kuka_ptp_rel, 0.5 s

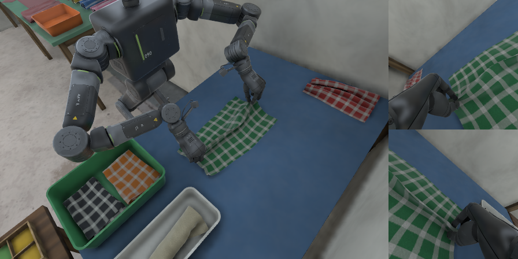R joints 65 51 -85 122 29 -78 82, 445 -180 16, 1 0 -100, 100 -8 1, 0, tips 14 36 125, 17 51 126, 6 45 65, -10 42 58, -22 41 52. L joints 64 48 -75 121 36 -79 69, 460 157 54, 0 0 -100, -100 5 0, 0, tips 14 -37 125, 17 -51 125, 6 -45 64, -10 -43 58, -22 -41 52. Torso joints 270. Base. Camera 778 -454 740, -48 39 -79, 74 66 -12

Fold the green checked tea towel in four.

R: PTP_REL {A1 3.28, A2 1.64, A3 2.88, A4 4.05, A5 5.44, A6 -3.38, A7 -2.29}
L: PTP_REL {A1 1.48, A2 0.50, A3 1.41, A4 2.96, A5 2.12, A6 -3.45, A7 0.84}
